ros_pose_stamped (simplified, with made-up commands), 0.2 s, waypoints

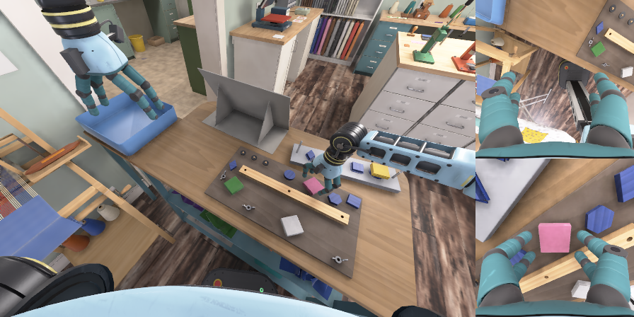R 467 -246 51, 0 0 -100, -84 -54 0, 66, tips 18 -41 131, 19 41 131, -19 41 131, -19 -40 131. L 414 284 362, 0 0 -100, 0 -100 0, 112, tips 19 66 131, 19 -66 131, -19 -66 131, -19 66 131. Base. Camera 129 8 575, 62 7 -78, 11 -99 0
right_pose: {position: {x: 0.4669, y: -0.2461, z: 0.0507}, orientation: {x: -0.877, y: 0.481, z: -0.001, w: 0.000}}
right_gripper: {position: 0.0655}
right_thumb: {thumb_x: 0.0183, thumb_y: -0.0412, thumb_z: 0.1308}
right_index: {index_x: 0.0186, index_y: 0.0405, index_z: 0.1311}
right_middle: {middle_x: -0.0186, middle_y: 0.0407, middle_z: 0.1310}
right_ring: {ring_x: -0.0186, ring_y: -0.0405, ring_z: 0.1310}
left_pose: {position: {x: 0.4139, y: 0.2842, z: 0.3625}, orientation: {x: 1.000, y: 0.000, z: 0.000, w: 0.000}}
left_gripper: {position: 0.1117}
left_thumb: {thumb_x: 0.0186, thumb_y: 0.0661, thumb_z: 0.1310}
left_index: {index_x: 0.0186, index_y: -0.0661, index_z: 0.1310}
left_middle: {middle_x: -0.0186, middle_y: -0.0661, middle_z: 0.1310}
left_ring: {ring_x: -0.0186, ring_y: 0.0661, ring_z: 0.1310}
base: {forward: 0.0000, left: 0.0000, turn_left: 0.000}

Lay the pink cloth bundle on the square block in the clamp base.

right_pose: {position: {x: 0.4664, y: -0.2471, z: 0.0313}, orientation: {x: -0.877, y: 0.481, z: -0.002, w: 0.000}}
right_gripper: {position: 0.0639}
right_thumb: {thumb_x: 0.0183, thumb_y: -0.0383, thumb_z: 0.1308}
right_index: {index_x: 0.0186, index_y: 0.0382, index_z: 0.1311}
right_middle: {middle_x: -0.0186, middle_y: 0.0383, middle_z: 0.1310}
right_ring: {ring_x: -0.0186, ring_y: -0.0382, ring_z: 0.1310}
left_pose: {position: {x: 0.4141, y: 0.2844, z: 0.3624}, orientation: {x: 1.000, y: 0.000, z: 0.001, w: 0.000}}
base: {forward: 0.0001, left: 0.0000, turn_left: 0.000}
